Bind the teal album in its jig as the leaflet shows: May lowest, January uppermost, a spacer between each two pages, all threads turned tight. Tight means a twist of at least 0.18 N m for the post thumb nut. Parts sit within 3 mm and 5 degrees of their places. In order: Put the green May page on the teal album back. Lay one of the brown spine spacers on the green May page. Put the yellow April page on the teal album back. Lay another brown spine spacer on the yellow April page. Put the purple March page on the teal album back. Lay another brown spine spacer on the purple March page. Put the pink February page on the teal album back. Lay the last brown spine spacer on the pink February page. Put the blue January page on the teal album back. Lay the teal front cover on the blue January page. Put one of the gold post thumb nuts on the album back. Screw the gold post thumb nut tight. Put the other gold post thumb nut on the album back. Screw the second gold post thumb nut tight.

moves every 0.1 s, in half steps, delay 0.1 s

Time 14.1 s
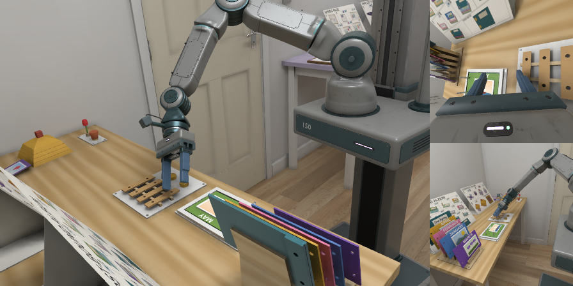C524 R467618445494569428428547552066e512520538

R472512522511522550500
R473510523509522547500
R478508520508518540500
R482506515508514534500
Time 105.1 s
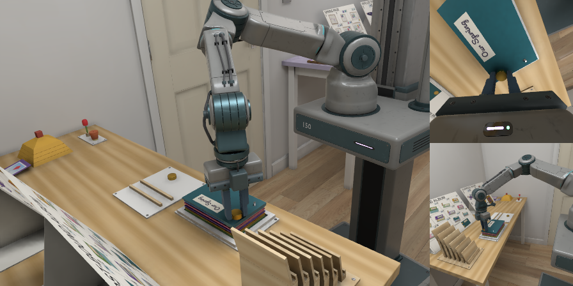C524 R502619412499600501600501508024e506524491

R500502500500610500500
R500500500500610500500
R500500500498610499500
R500500500498610499500e509484491
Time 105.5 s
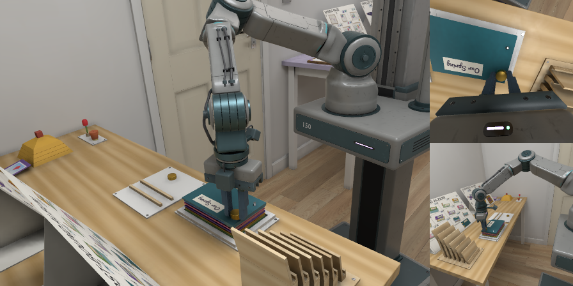C524 R502619412499600501582501443024e509520489

R500500500500610500500e501500496
R500500500500610500500e500502500
R500500500498610499500e497504503
R500500500498608499500e500500500
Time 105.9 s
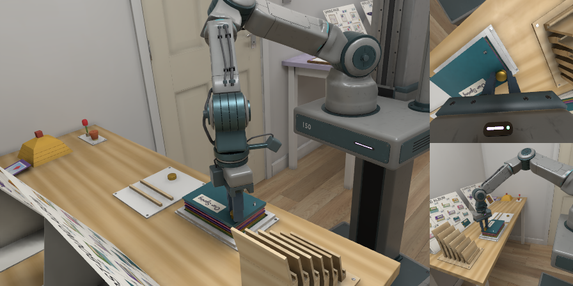C524 R502619412499600501508501400024e510518488

R501500498498608499500e497504503
R501500498498610499500
R501500498498610499500
R501500498498602499500
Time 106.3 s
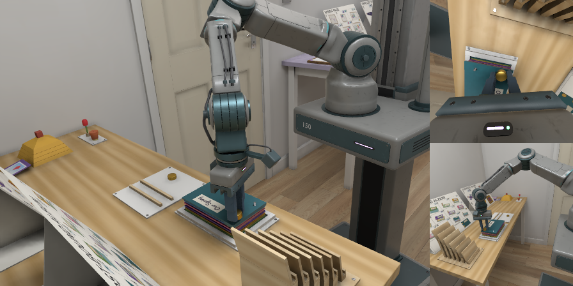C524 R502619412499600501436500423024e511517487

R501500498499566502500
R500500500499526502500
hold
hold
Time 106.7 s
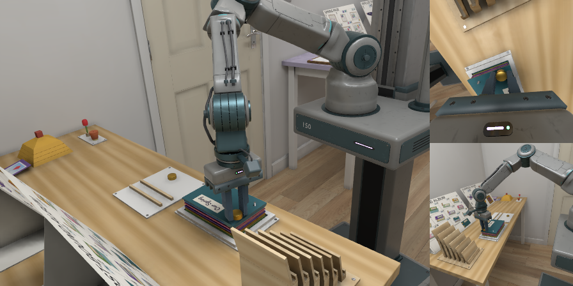C524 R502619412499600501411499454024e512514486

R500500500500500500512
hold
hold
hold
